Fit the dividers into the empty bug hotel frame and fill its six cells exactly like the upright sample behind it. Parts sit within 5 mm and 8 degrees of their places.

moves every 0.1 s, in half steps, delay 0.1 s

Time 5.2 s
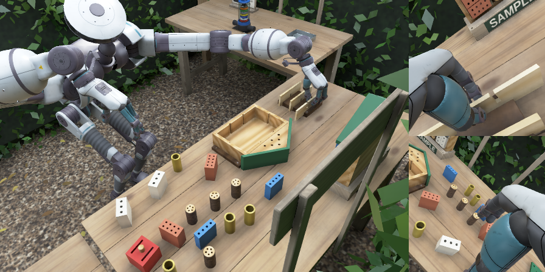C543 R421658440500600500588500452119t521486652i530630654m506630655e286626436 L607721540500600500432500574005t522456654i530430655m506430655e506687634

Lt501492498i500503499m500503499
L500500500t501486495i500506497m500505498
L500484500t502483495i500508497m500506498
L500464500t502485495i500508497m501506497
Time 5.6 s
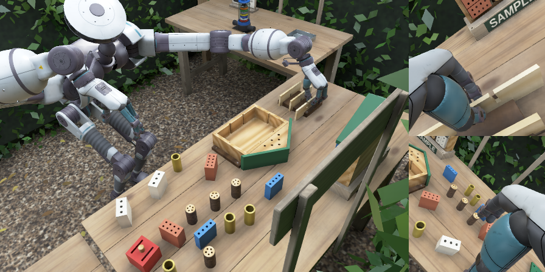C543 R421658440500600500588500452119t521486652i530630654m506630655e286626436 L607721541500600500432500574003t522454653i530430654m505431655e506687634

L500432500
L496412498t501486495i499509497m501507497
L488410493
L473428483e500464500
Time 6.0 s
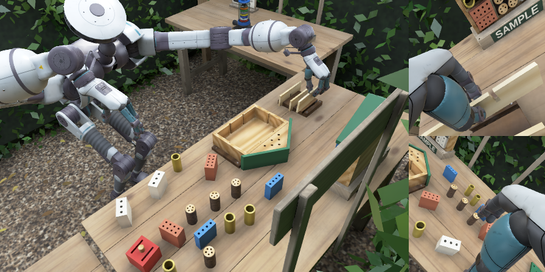C543 R421658440500600500588500452119t521486652i530630654m506630655e286625436 L607706540500600500432500574003t522454653i530430654m506431655e507681632

L450454466e497482514
L426476453e497500521
L411492442e497510521
L405496439e498510517
